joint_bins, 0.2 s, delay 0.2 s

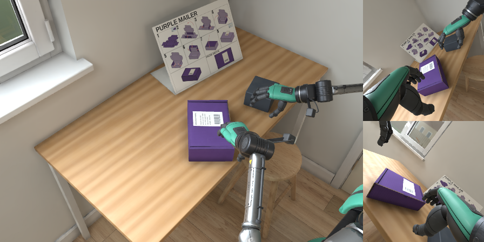R joints 69 54 -68 118 28 -45 50, 575 -75 132, 39 20 -90, 80 42 43, 69, tips 15 5 124, 21 89 125, 4 89 125, -13 89 122, -27 89 109. L joints 62 71 -44 130 65 -59 27, 500 171 192, 18 -10 -98, -85 48 -21, 70, tips 15 -4 125, 21 -89 126, 3 -89 126, -12 -90 122, -27 -90 109. Torso joints 189. Base. Camera 122 747 1014, 50 -46 -73, -67 -74 0

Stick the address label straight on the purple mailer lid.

128 128 128 129 128 128 128 184 128 128 128 128 128 128 128 128 128 128 128 128 128 128 128 128 129 128 129 128 128 128 187 128 128 128 128 128 128 128 128 128 128 128 128 128 129 129 128 128 128 128
